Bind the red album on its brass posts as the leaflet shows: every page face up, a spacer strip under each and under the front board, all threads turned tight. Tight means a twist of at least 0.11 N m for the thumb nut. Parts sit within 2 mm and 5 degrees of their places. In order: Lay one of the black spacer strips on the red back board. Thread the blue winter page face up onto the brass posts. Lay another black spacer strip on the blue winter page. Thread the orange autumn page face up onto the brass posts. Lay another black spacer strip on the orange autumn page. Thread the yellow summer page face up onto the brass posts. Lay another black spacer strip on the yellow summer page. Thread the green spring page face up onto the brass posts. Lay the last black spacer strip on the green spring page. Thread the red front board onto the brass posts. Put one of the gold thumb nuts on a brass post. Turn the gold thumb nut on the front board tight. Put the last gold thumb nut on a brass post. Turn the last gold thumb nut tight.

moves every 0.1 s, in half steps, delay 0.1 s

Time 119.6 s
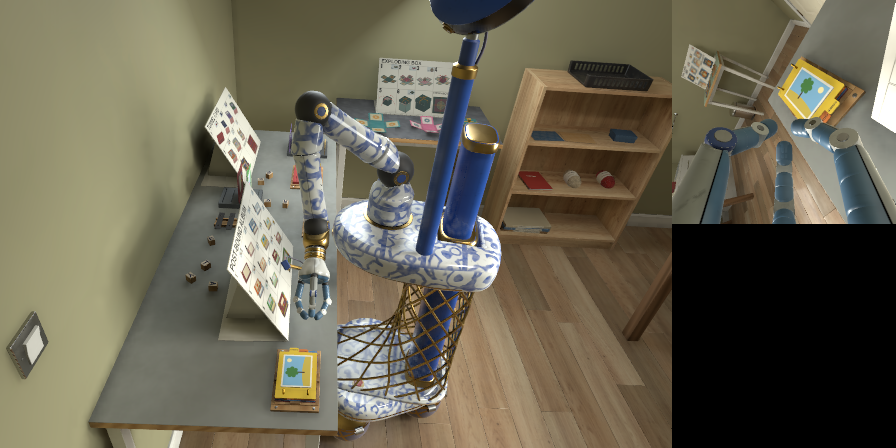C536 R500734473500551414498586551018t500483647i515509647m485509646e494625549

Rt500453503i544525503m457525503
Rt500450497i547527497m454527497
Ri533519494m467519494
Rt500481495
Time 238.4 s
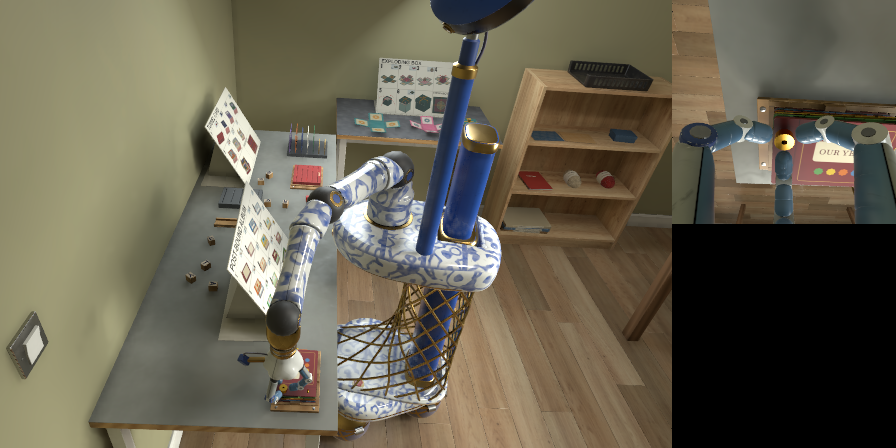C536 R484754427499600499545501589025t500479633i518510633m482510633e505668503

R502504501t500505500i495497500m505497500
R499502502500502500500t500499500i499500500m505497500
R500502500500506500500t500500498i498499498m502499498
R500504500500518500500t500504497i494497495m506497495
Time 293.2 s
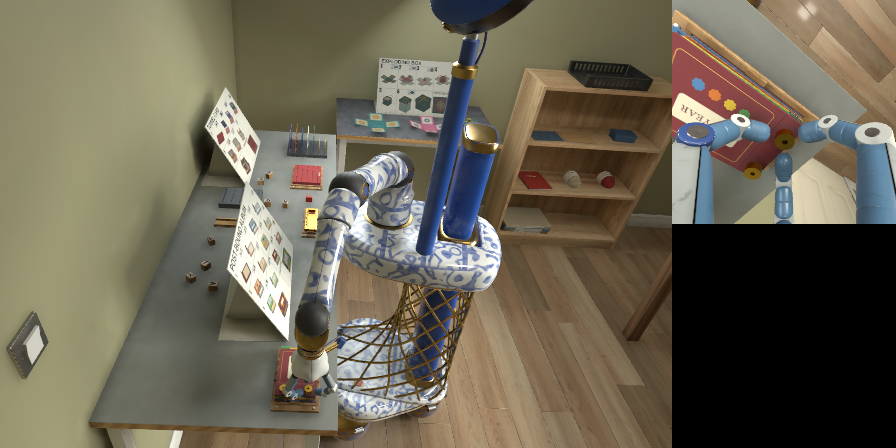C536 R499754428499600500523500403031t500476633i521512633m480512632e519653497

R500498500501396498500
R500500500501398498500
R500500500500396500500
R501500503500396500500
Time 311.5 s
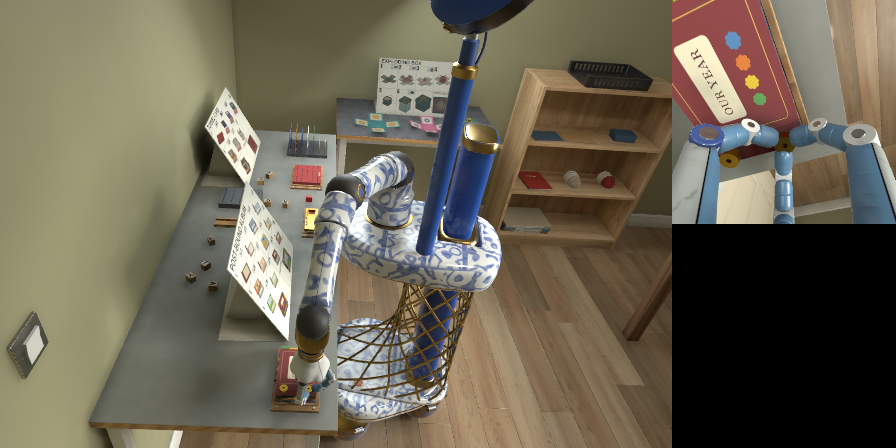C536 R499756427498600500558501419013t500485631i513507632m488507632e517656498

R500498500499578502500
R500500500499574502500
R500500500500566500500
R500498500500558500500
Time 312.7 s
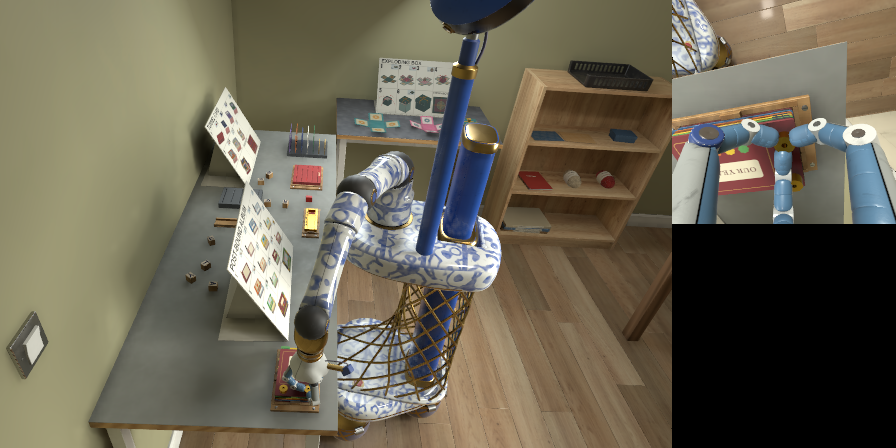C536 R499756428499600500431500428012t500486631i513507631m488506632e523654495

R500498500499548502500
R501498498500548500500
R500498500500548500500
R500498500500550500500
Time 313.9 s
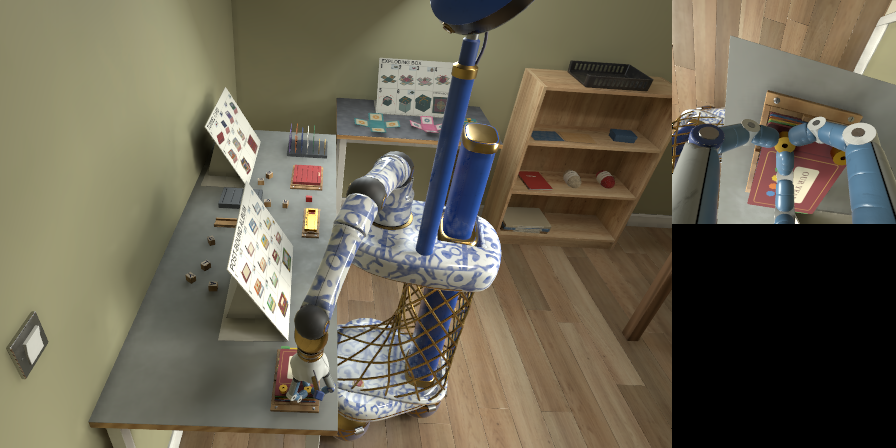C536 R499756428499600500405499530013t500486631i514505631m489508632e529653493

R500500500500550500500t500506496i487497493m510492492
R500500500500548500500i487499493m509490492
R500498500500548500500i486500493m508489492
R500498500500550500500t500507496i486501493
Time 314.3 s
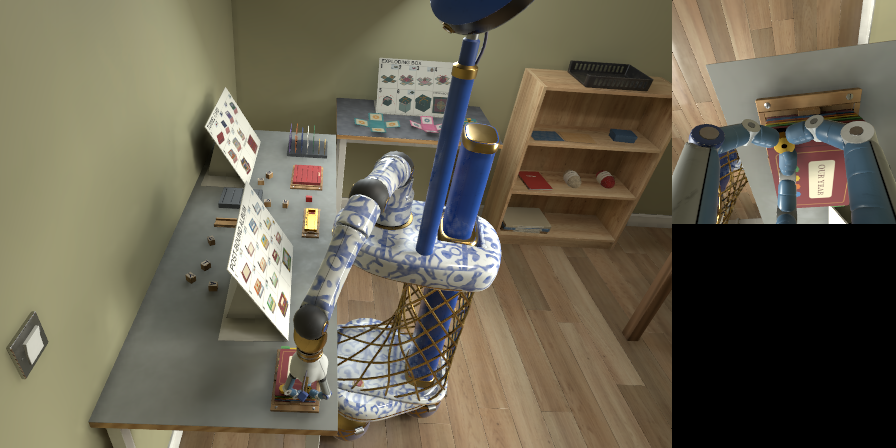C536 R499756428500600500423500563013t500486631i514503631m490510632e531654492

R500498500500548500500
R500498500499544502500t500507495i485501492m509488491
R500500500501538503500t500509494i483500490m511486489
R502498501500536500500i481500489m512485488
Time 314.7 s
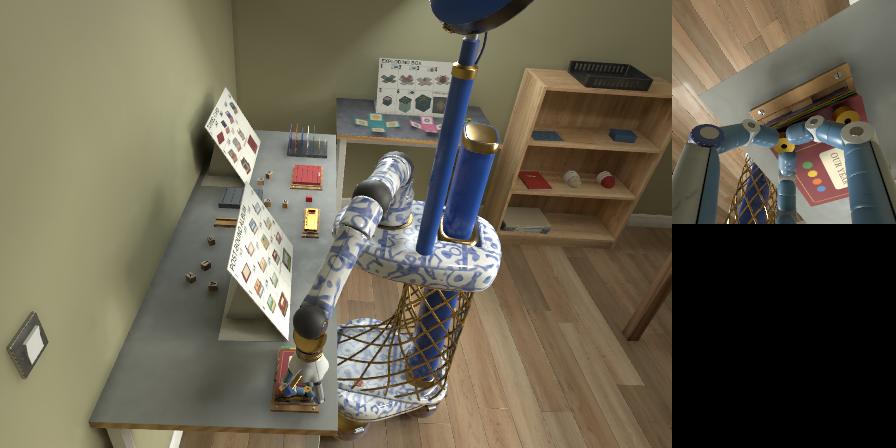C536 R499756427500600500446500584013t500486631i514503631m489510632e533654491

R501498503500534500500t500510493i480499488m513484487
R502498501500522500500i480500488
hold
R500500500500502500500
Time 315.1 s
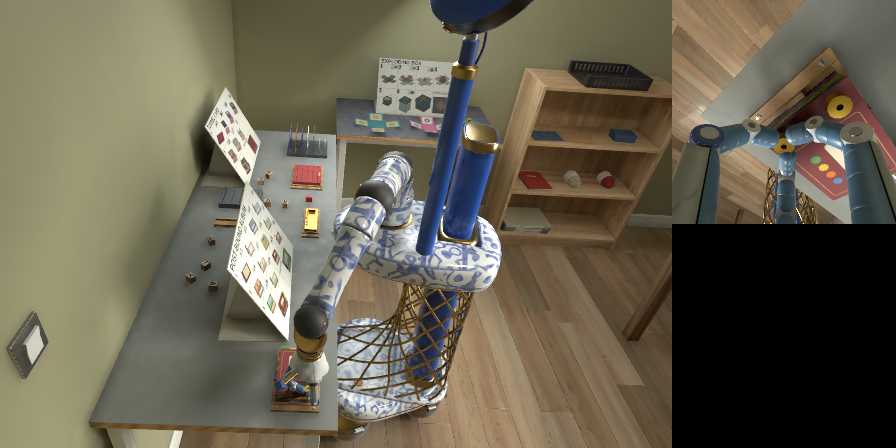C536 R499756428499600500471500596012t500486631i513503631m489510632e534654491

Ri480501488m512483486
hold
R499498502500502500500
R499498502500522500500
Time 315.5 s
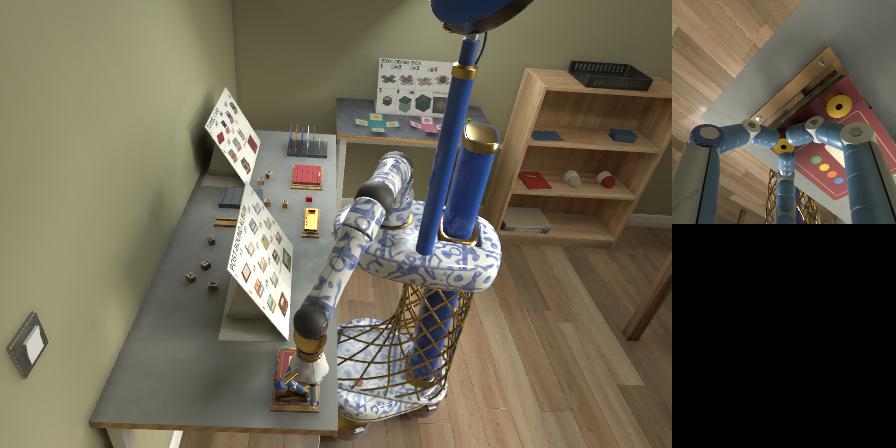C536 R499756428499600500471500596012t500486631i513504631m488509632e534655491

R500498500500548500500
R502498501500540500500i480502488m512483486
R502498501499518502500
hold
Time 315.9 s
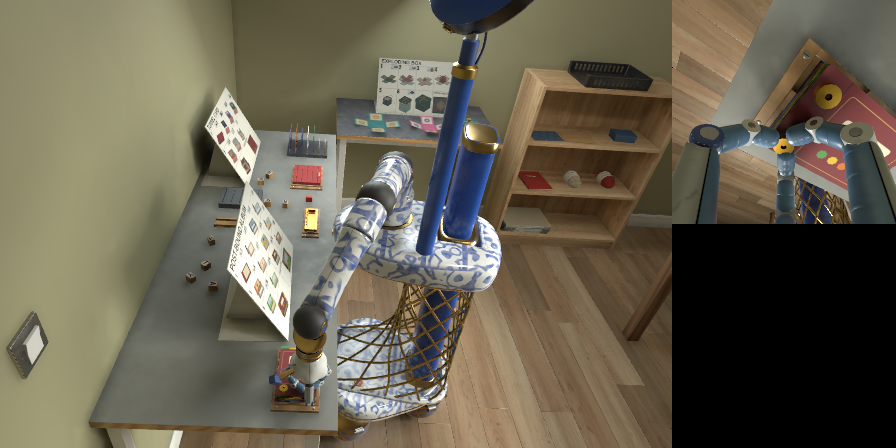C536 R498756428500600500493500600012t500486631i513504631m488509632e535655490

hold
R500498500500502500500
R500498500500518500500i480503489m512482486
R502500501500538500500
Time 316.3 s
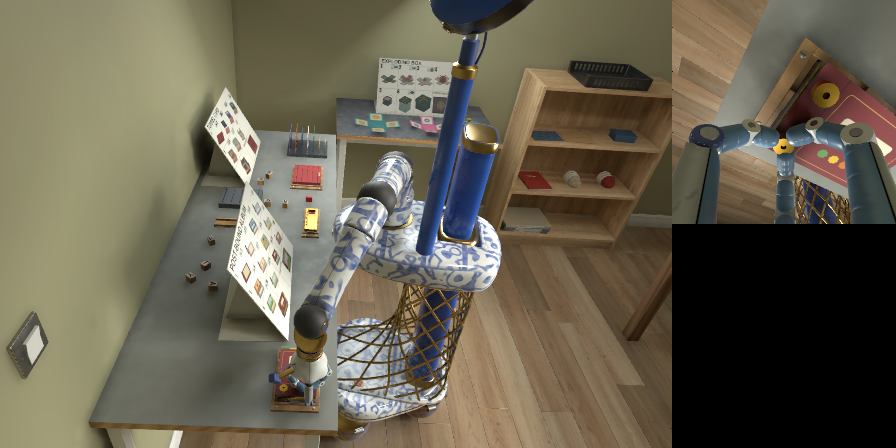C536 R498756428499600499495501600012t500486631i513504631m488509632e535654490

R502500501500534500500
hold
hold
R502498501500500500500t500509495i484499490m511484488
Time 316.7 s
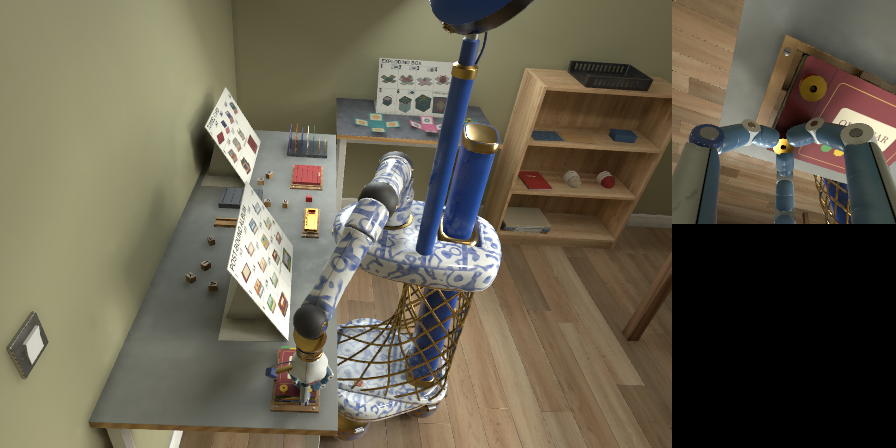C536 R498756428499600499515501599012t500486631i512505631m487509632e536655490

R502498501500498500500t500504498i493499497m506494496
R500498500500496500500t500499500i499500500m501500500
R500494500500496500500i500501500m499500500
R500482500t500498499i501502499m498500499
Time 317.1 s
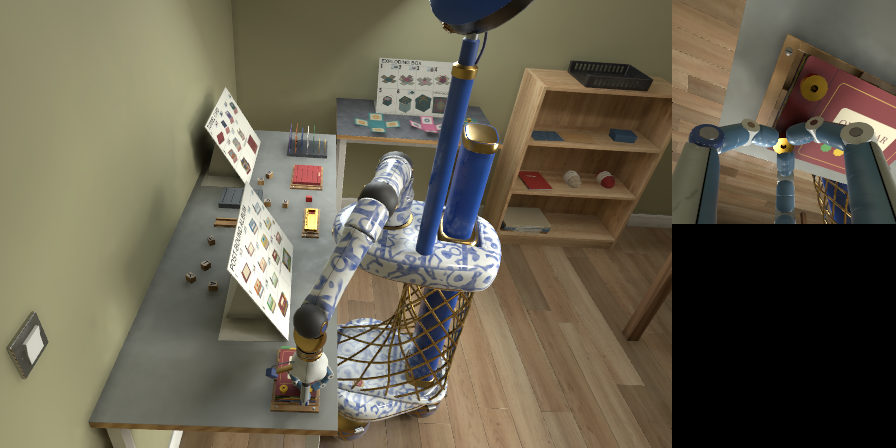C536 R499756428500600499512501599014t500485632i514504632m487510632e536655490

R501468503t500501499i499501499m500498499
R505452509495500502500t500499499i500501499m499500499
R506442516489500506500t500497501i503503501m497501501
R510436526483500508500t500490501i508507501m492504501
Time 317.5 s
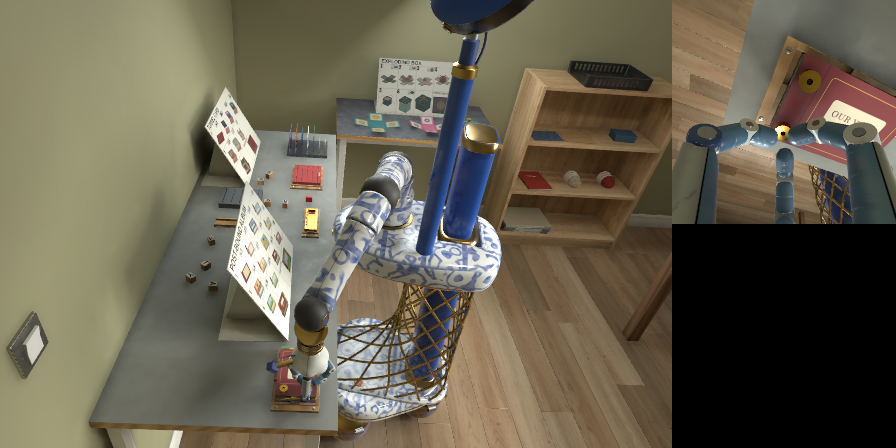C536 R499749428499600497511503599015t500484631i514505631m486509632e537649492

R514438532479500508500t500496501i503504501m497501501
R514440537478500510500t500494500i506505500m494503500
R514442537478500510500t500498500i502502500m498501500
R513444534478500510500t500493501i506504500m494503500
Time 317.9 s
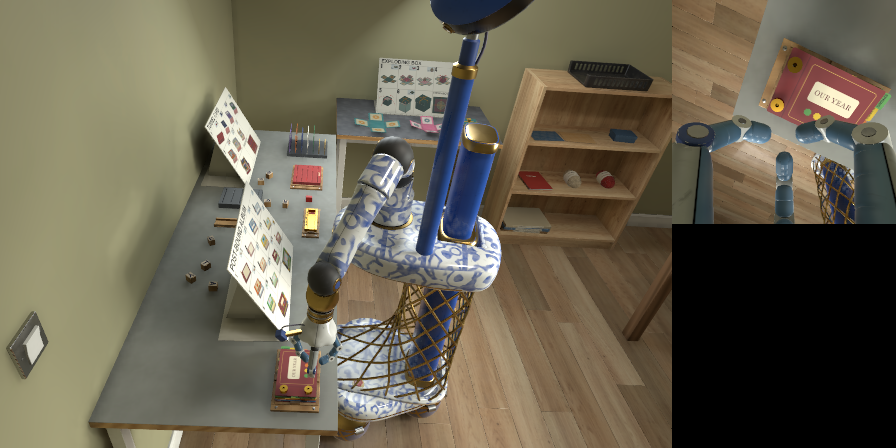C536 R501737433493598484511517598028t500478632i519510632m481511633e543627502

R512448532479500508500t500498501i502501500m498501500
R510460526484500506500t500494500i506503500m494503500
R508474517489500504500t500492504i509505506m491505506
R504486506t500487511i513508513m487507513
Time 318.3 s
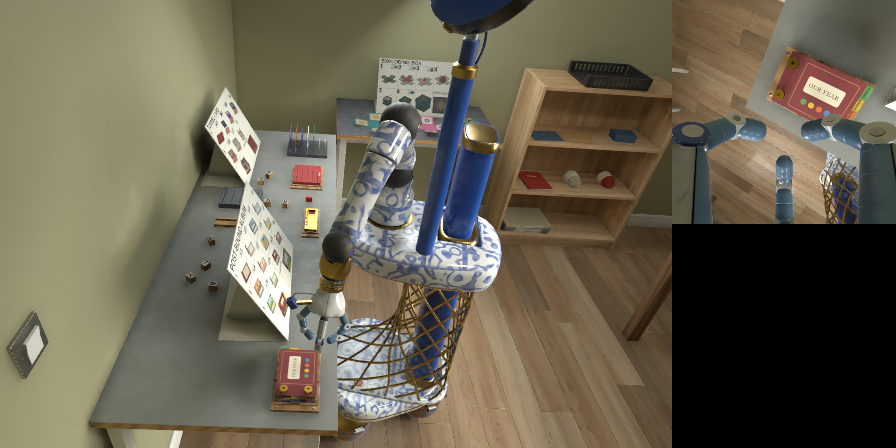C536 R504725441486593467509535593040t500472633i524514632m476514633e546613514

Rt500483513i511507511m489506511
Rt500482509i515509508m485509508
Rt500486504i512507503m488507503
hold
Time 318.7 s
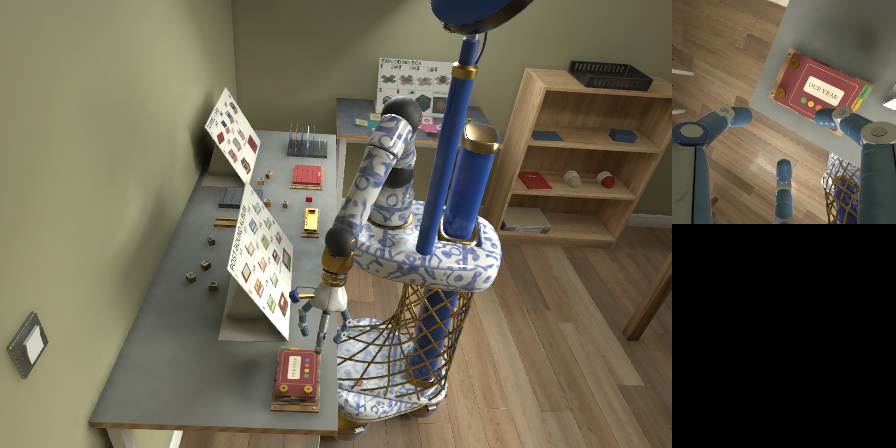C536 R504723441485592465509537593076t500452646i539523645m461523646e546612516

Rt500496499i504502500
hold
hold
R501498498
hold
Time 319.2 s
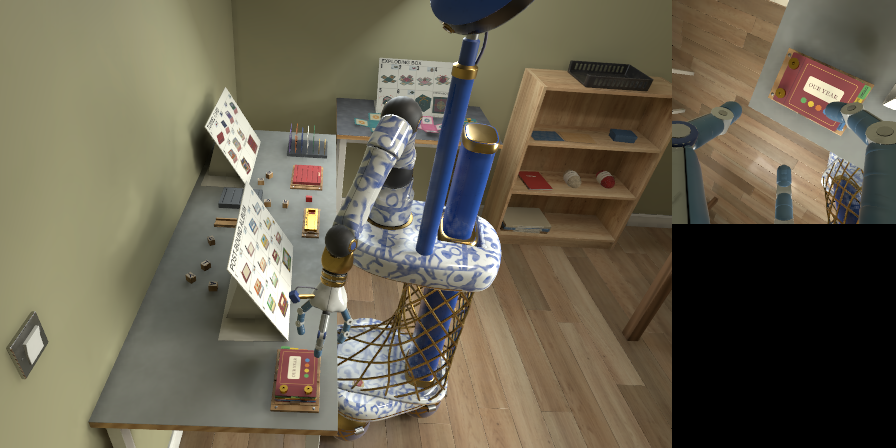C536 R504723441485592465509536593095t500444646i548528647m452528647e546612516

R500500500
hold
hold
hold
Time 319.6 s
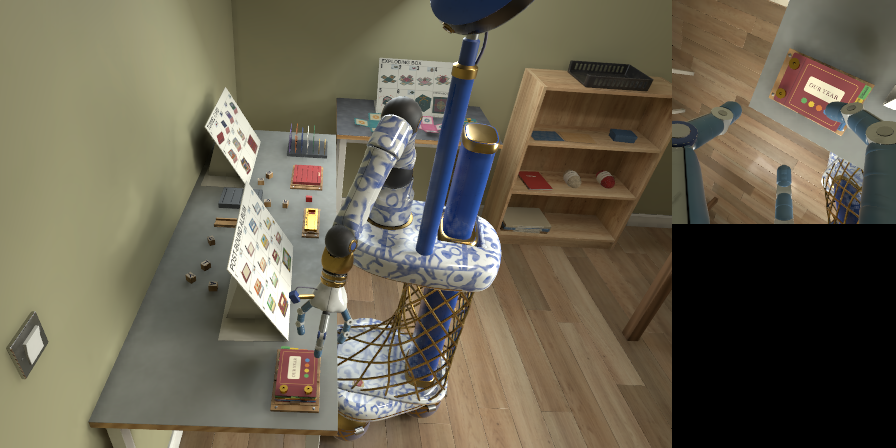C536 R504723441485592465509536593095t500444646i548528647m452528647e547612516

hold
hold
hold
hold
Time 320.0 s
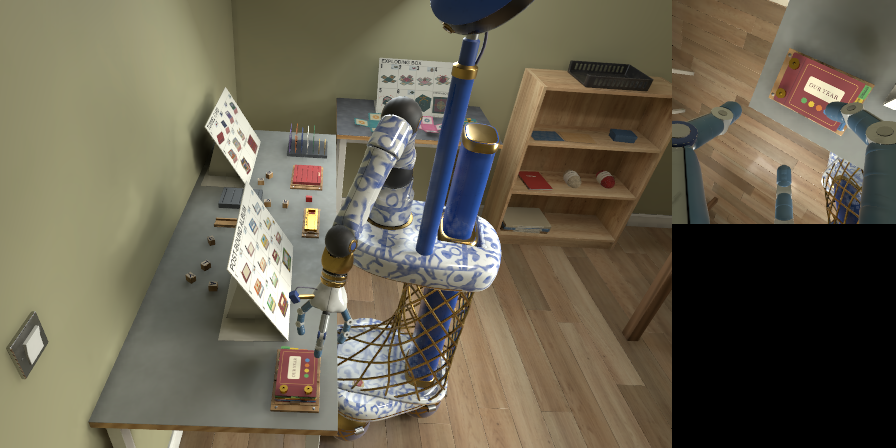C536 R504723441485592465509536593095t500444646i548528647m452528647e547612516

done
